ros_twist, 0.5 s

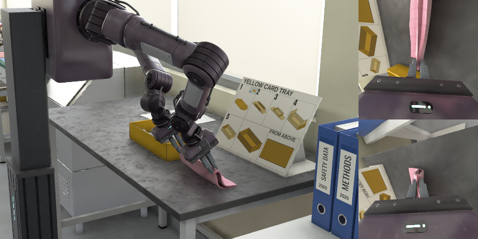R 425 -192 875, 52 0 -86, -86 0 -52, 7. L 424 26 876, 52 0 -85, -85 0 -52, 9. Base. Camera -441 -1641 1523, 44 85 -28, 89 -46 0

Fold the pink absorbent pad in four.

right_twist: {linear: {x: -0.077, y: -0.001, z: -0.069}, angular: {x: -0.01, y: -0.30, z: 0.01}}
right_gripper: {position: 0.004}
left_twist: {linear: {x: -0.078, y: -0.001, z: -0.069}, angular: {x: 0.00, y: -0.31, z: 0.00}}
left_gripper: {position: 0.008}
cmd_vel: {linear: {x: 0.000, y: 0.000}, angular: {z: 0.000}}
